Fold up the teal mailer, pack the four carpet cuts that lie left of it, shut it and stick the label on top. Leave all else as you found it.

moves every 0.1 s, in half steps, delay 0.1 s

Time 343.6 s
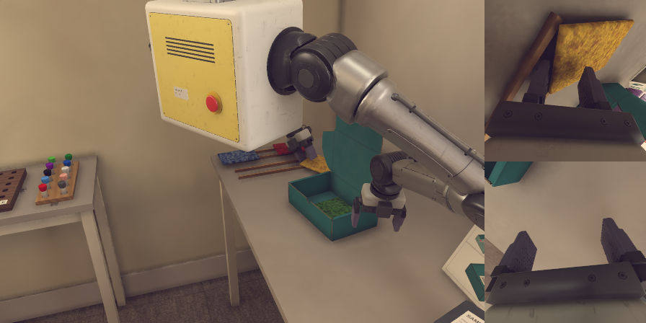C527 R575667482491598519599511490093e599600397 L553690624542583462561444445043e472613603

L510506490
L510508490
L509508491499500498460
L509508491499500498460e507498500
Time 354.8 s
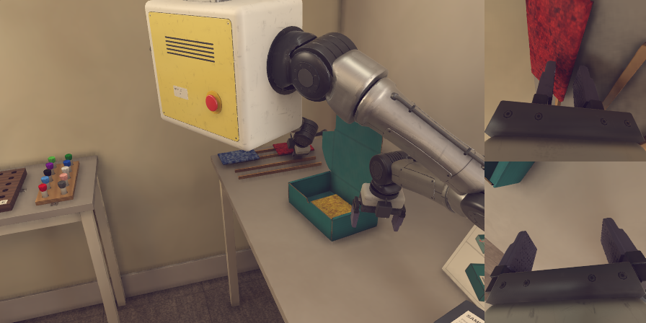C527 R574667482491598519599511490093e599600398 L542690649487571569513571430028e487604604

L497504517
L497506517
L497508517503500500472
hold
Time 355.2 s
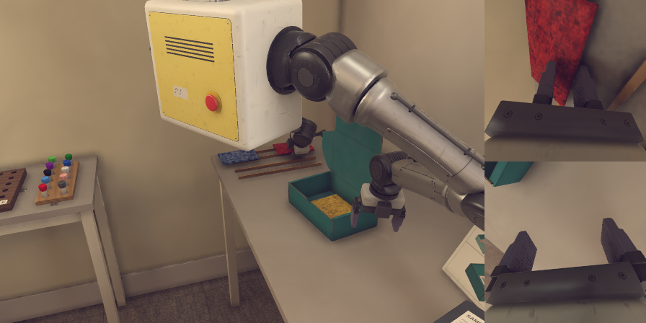C527 R574667482491598519599511490093e599600398 L542690651487571569513570430027e488604604

hold
hold
hold
hold
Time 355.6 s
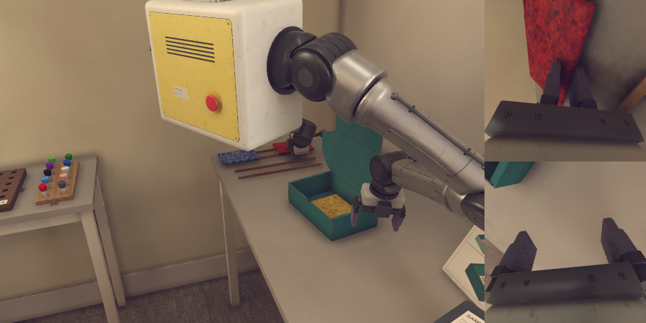C527 R574667483491598519599511490093e599600398 L542691652487571570513571431016e488605603

L500498500
L497476507
L497452512e481462536
L496434518
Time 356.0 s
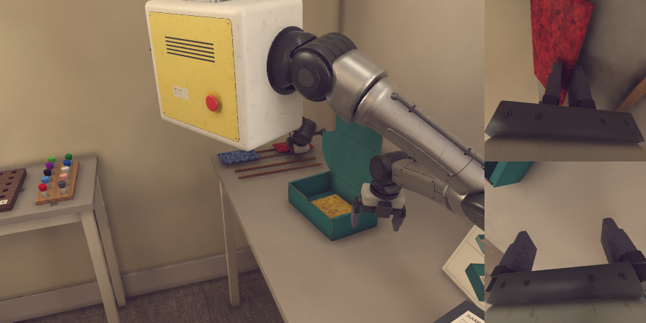C527 R575667482491598519599511490093e599600398 L542688653487570570513571431013e487604604

L497426517
L498418514
L498420511
L499448508
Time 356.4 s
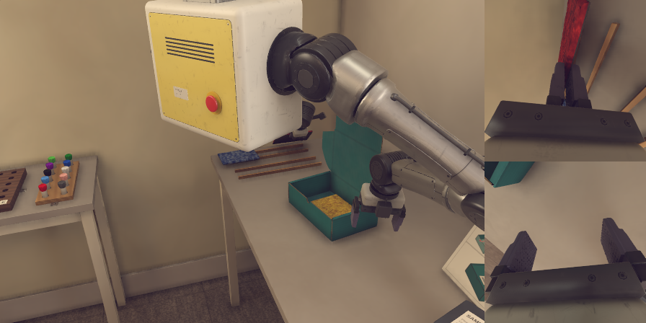C527 R574667482491598519599511490093e599600397 L541672656487570570513571431007e481594613

L500482503
hold
L502500499
hold
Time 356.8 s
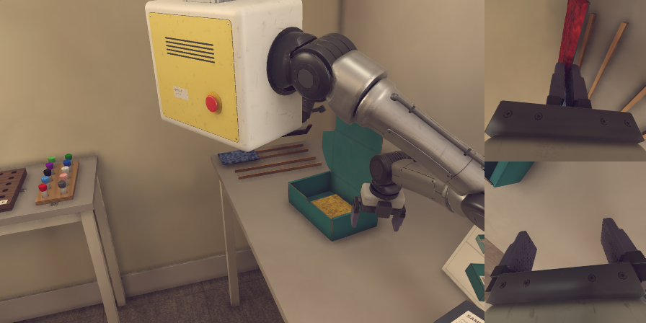C527 R574667482491598519599511490093e599600397 L541667657487571570513571431007e479590615

hold
hold
L501500502
hold
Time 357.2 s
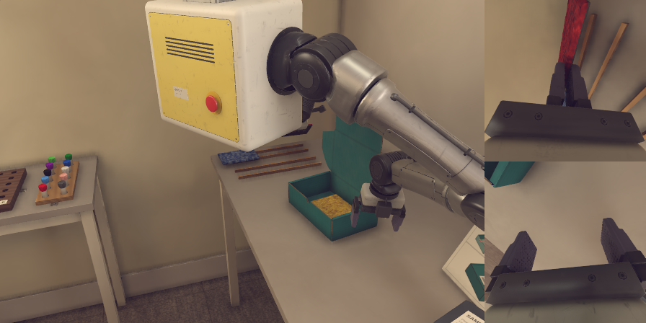C527 R574667482491598519599511490093e599600397 L541667657487571570513571431007e479590615

hold
hold
L490486451494512502500e474480516
L479472402486524505500e448464527
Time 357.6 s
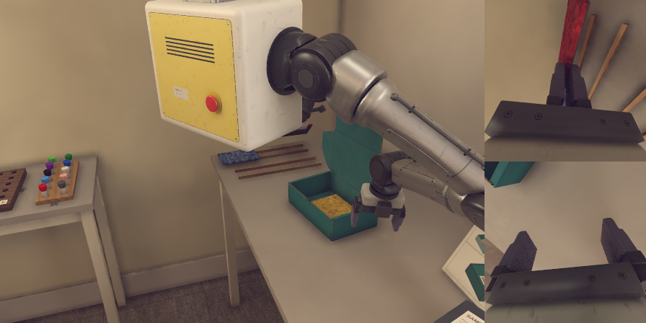C527 R574667482491598519599511490093e599600398 L541667657487571570513571431007e479590615

L471464380485530506500e441464527
L472466382485532506500e451472520
L474466381486532505500e459476515
L474464381488532504500e468482510
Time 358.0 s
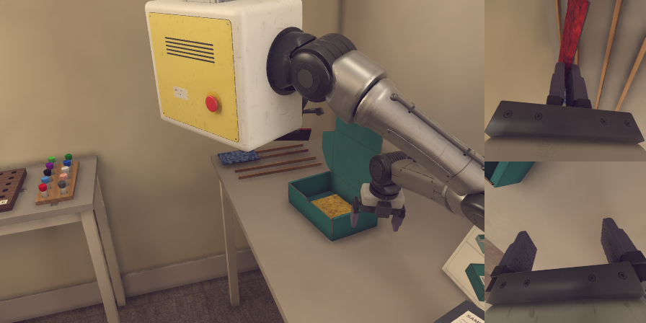C527 R574667482491598519599511490093e599600397 L535660631500578563493563422007e468583620

L474466381488532504500e476486507
L474466381490532503500e483492504
L482468382491534501500e497494502
L492474383491536501500e515502497
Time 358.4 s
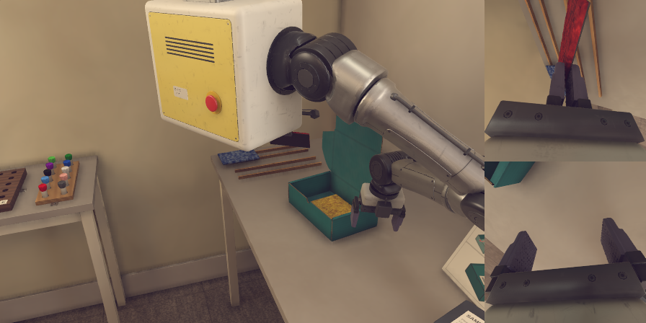C527 R574667482491598519599511490093e599600397 L530652606513582555473556422007e463580622

L509482385493538500500e536510492
L526490385494540499500e555514488
L542498387496542498500e574520479
L554504390496542498500e582522471
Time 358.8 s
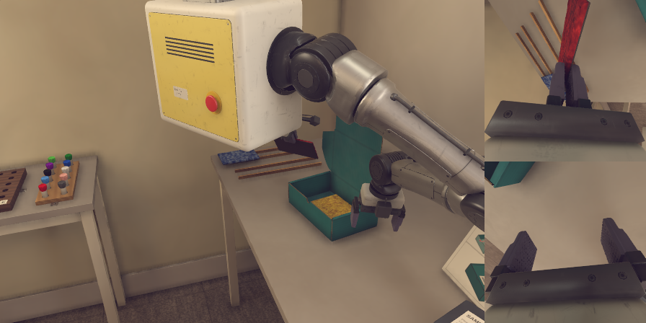C527 R574667482491598519599511490093e599600398 L533649582527585546452553430007e470582621

L561506390498544497500e586524466
L561506390500544493500e587522457
L559508394501542492500e585520454
L558512399504540492500
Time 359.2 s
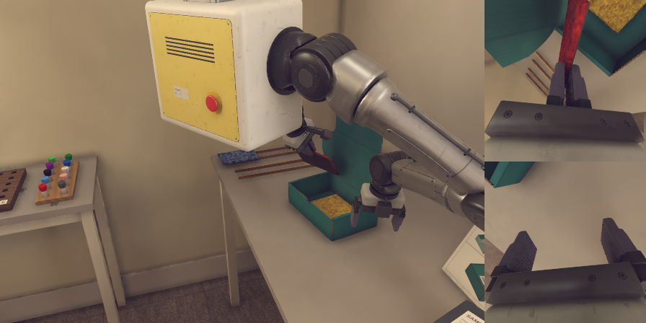C527 R574667482491598519599511490093e599600398 L546650558543584534434555448007e488586613

L556526416503534493500
L551542437502526496500
L544562469502516499500
L539576489498510501500e516530471
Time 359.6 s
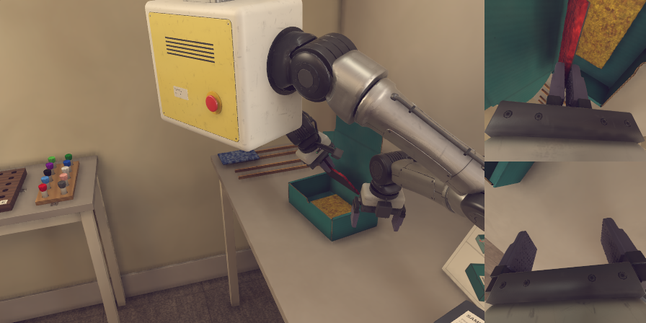C527 R574667482491598519599511490093e599600398 L557657542553581525426558465007e502592603

L527570503e508524480
L516552508498500501521
L507528507
hold
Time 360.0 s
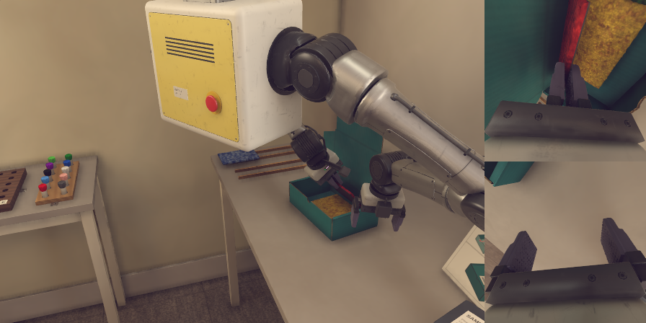C527 R574667482491598519599511490093e599600398 L562670542552582523425557467007e504597598

hold
hold
hold
hold
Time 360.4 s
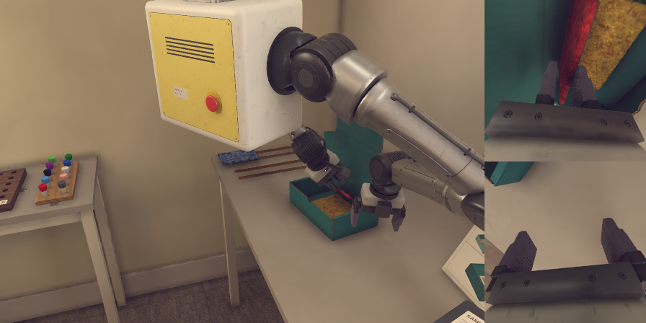C527 R574667482491598519599511490093e599600398 L563671542552582523425557467027e504598598

hold
L500502500502500499500
L501510502502500496500
L500520500503500493512
L493528497500500500500
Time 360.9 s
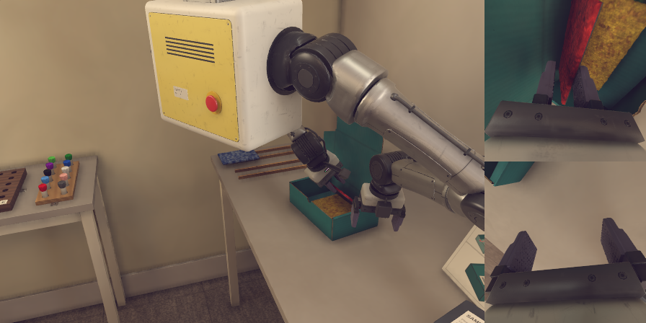C527 R574667482491598519599511490093e599600398 L563671542553582523425558467028e504599597

L487534492497500510527
L488540494491500519500
L492542496489500523540
L497538500489500523500
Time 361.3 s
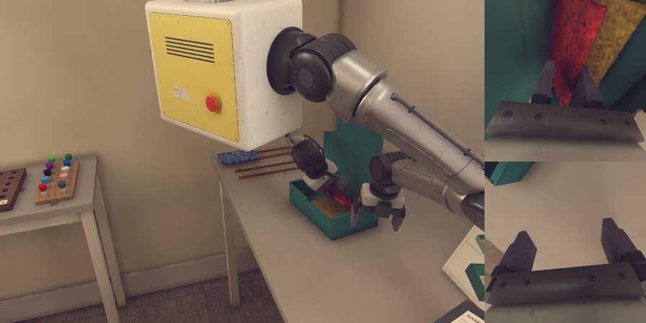C527 R574667482491598519599511490093e599600398 L561679541549585521423553466035e503602595

L500532500489500523526e516494491
L497522500489500523500
L493506497491500521503
L493470497491500521500
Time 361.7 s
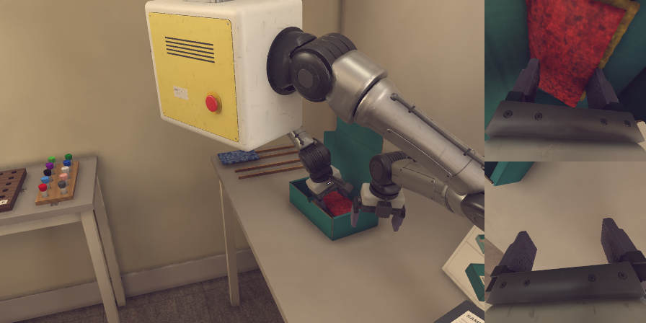C527 R574667482491598519599511490093e599600397 L560686541534593514415537462070e506602594

L496434498491500521490
L497416500491500521500
L497420500491500521500
L496452498495502513500
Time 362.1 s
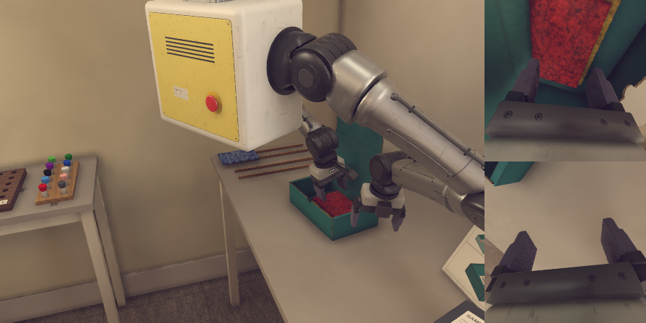C527 R574667483491598519599511490093e599600397 L559674541519598508411520460062e508593597

L499482498
hold
hold
hold
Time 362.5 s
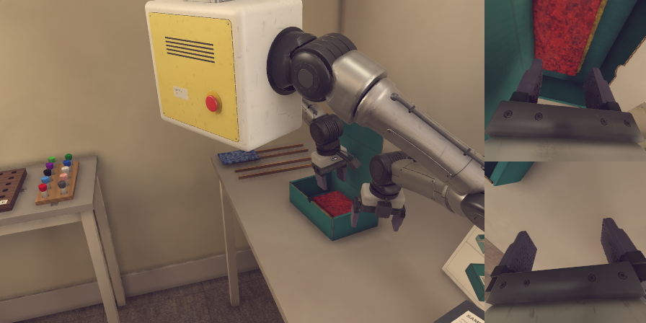C527 R574667482491598519599511490093e599600397 L558668541513599506409514461060e509589599

hold
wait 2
L467502540505478504496e475494523
L435504581512458506492e447492546
L417506604515452504500e428494554
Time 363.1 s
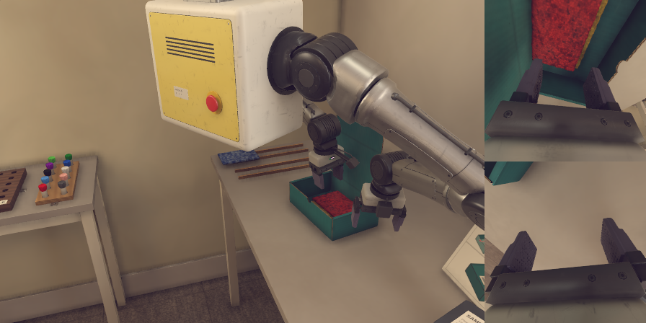C527 R575667482492598519599511490093e599600398 L554668546511599509414514452060e508588600

L416506599517452503488e424496549
L421504596518452502500e424494545
L423506595519452499495e423494540
L420506599520452498500
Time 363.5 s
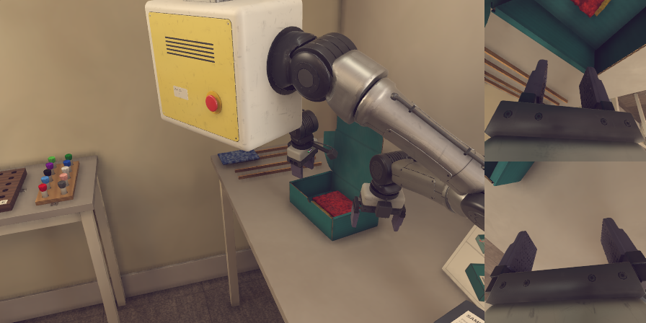C527 R575667482491598519599511490093e599600397 L537669567503597524435520427044e492587611

L418506598520454498496
L421504596521454495500
L421504596521454492496e416492523
L422504597523456491500e418488519
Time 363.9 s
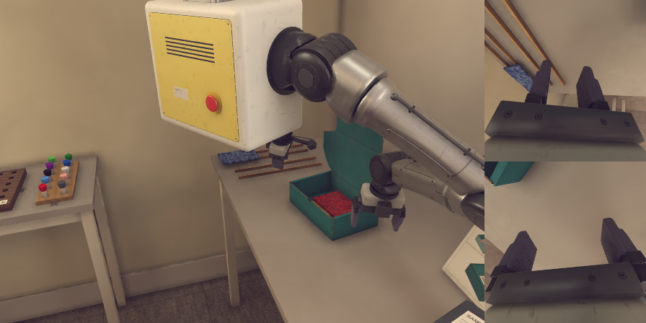C527 R574667482491598519599511490093e599600397 L520671588496592538465534413035e473586618

L422504597525456490496e419490514
L419506597525456487500e420492508
L420508594527458486497
L428512588528464487500
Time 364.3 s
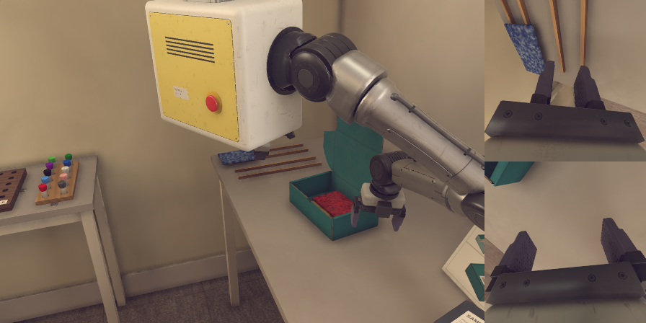C527 R574667482491598519599511490093e599600398 L503672609489585551497551414028e456584621

L438522579527470490500
L452538564527478493500
L468548548527486496500e507530490
L486534525519494499500
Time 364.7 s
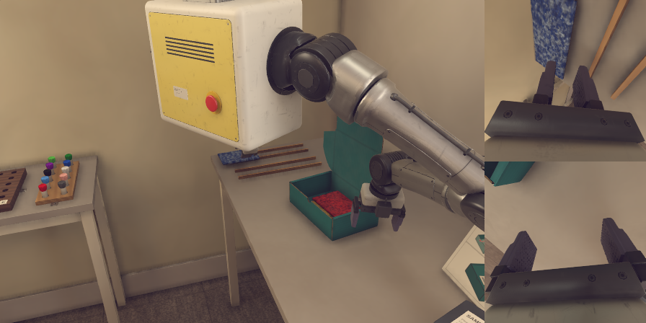C527 R574667482491598519599511490093e599600397 L491678624483574565517567428028e445586620

L497512507
L500500500
hold
hold
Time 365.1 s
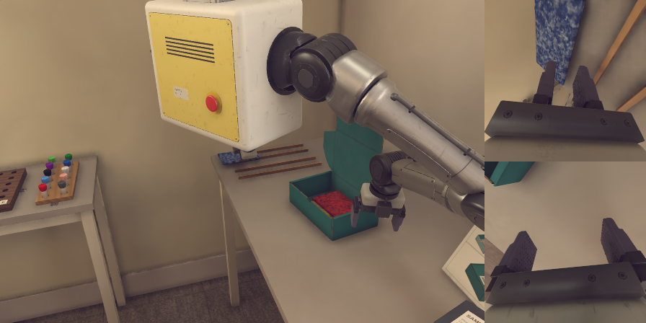C527 R574667482491598519599511490093e599600398 L490681626482570569519571432028e447589619

hold
L502500499
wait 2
L493530527
L486556552500498500500
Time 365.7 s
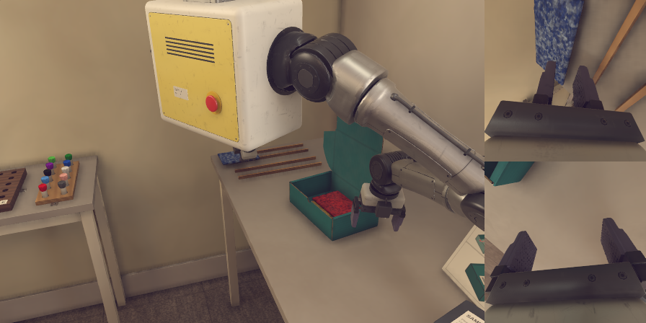C527 R574667482491598519599511490093e599600398 L490681626482571568518571432028e447589619

L485550548
L493528527
L494512519
L496504518
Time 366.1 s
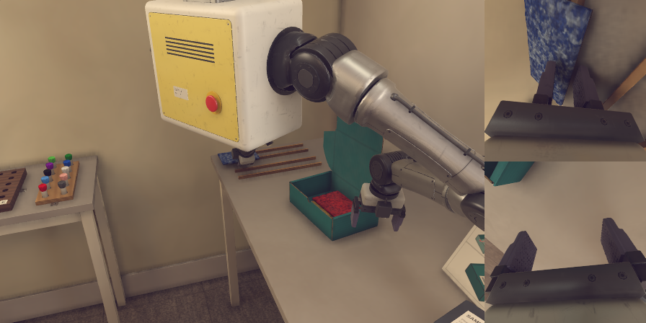C527 R574667482491598519599511490093e599600398 L487690635481571568519571432027e448593618

L496506518
L494508519502500499472
L494508519503498500500
hold
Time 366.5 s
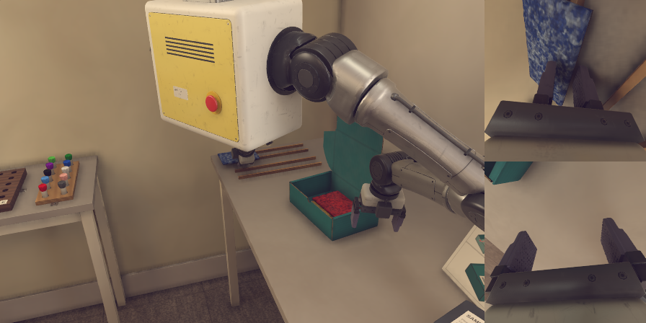C527 R574667482491598519599511490093e599600398 L487690635482572567519569431027e447592618

hold
hold
hold
hold
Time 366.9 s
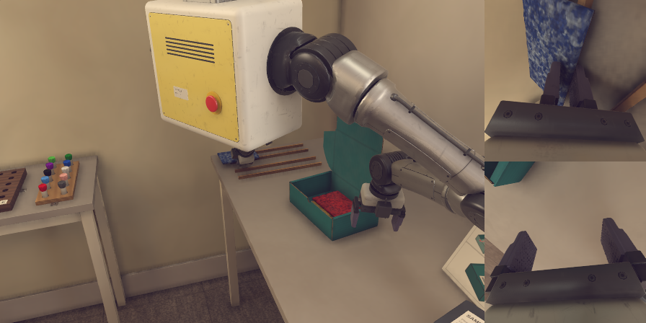C527 R574667483491598519599511490093e599600398 L487691637481571568519571432017e448593618

hold
L500496500
L499476506
L497452512e480462514
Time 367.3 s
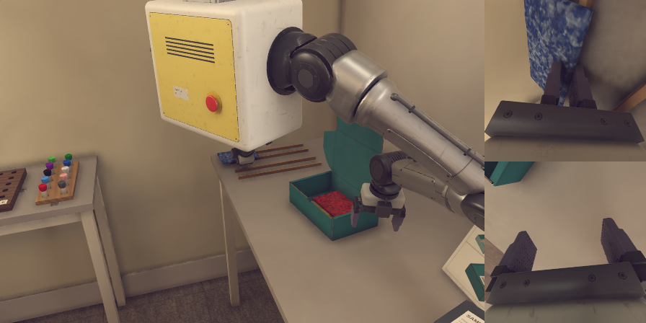C527 R574667482491598519599511490093e599600398 L487690638480570568519571433015e448593618

L494436516e473450517
L496426515
L497420512
L497420510
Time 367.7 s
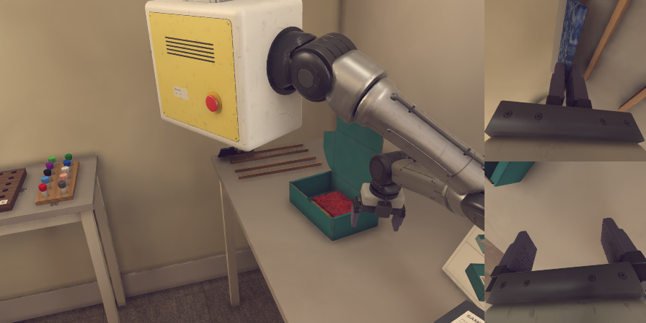C527 R574667482491598519599511490093e599600397 L486676641481571568519571432007e442584621

L499448508
L500482503
hold
L502500499
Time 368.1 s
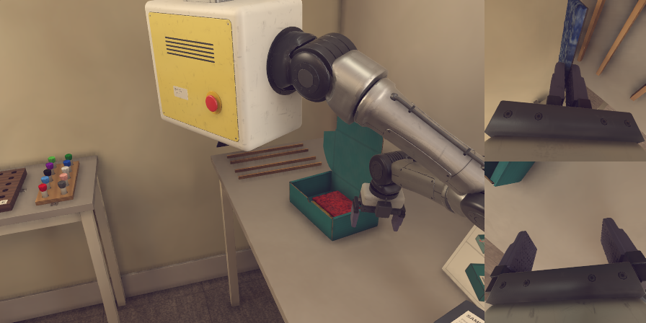C527 R574667482491598519599511490093e599600397 L485667642481571568520571432007e436578622

L505498494498504501500
L529486462492516503500e511490505
L554472424485528503500e522486507
L567464405481534504500e527486507
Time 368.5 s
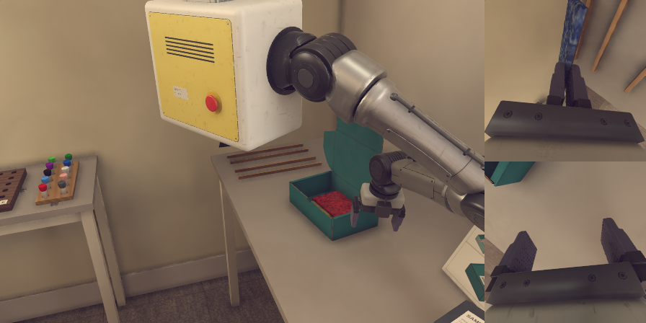C527 R574667483491598519599511490093e599600398 L489665636485573567513568428007e437577622

L567466405482536506500e535490507
L567466405483538504500e543494506
L567466405487538502500e548496505
L567466405488538501500e557496504
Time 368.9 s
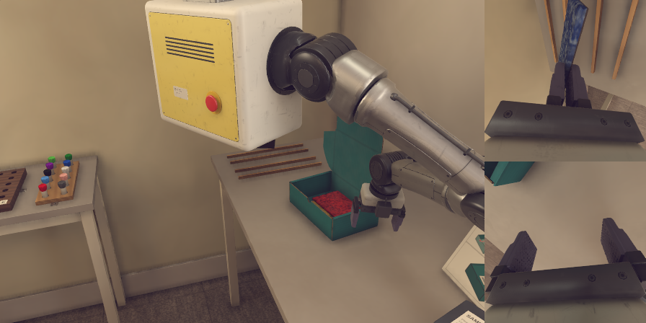C527 R574667482491598519599511490093e599600398 L504658616500581559490558419007e444575624

L569466404488538501500e563498502
L567470405490540500500e569500497
L568474402492540499500e577502494
L568482402494540499500e583508490
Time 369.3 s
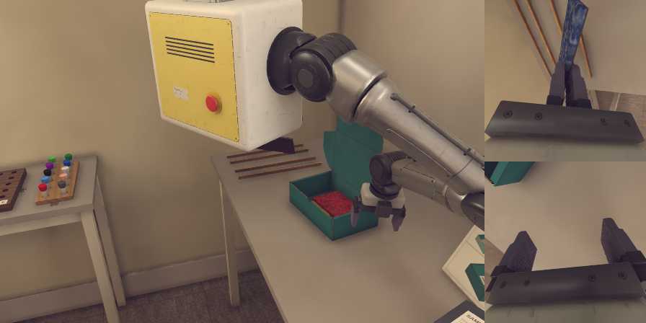C527 R574667483491598519599511490093e599600398 L518651595515585550467552422007e457574624

L569490404494542499500e586514483
L570498401495542496500e589518476
L571502400498542494500e594518470
L571506400500542493500e594520463
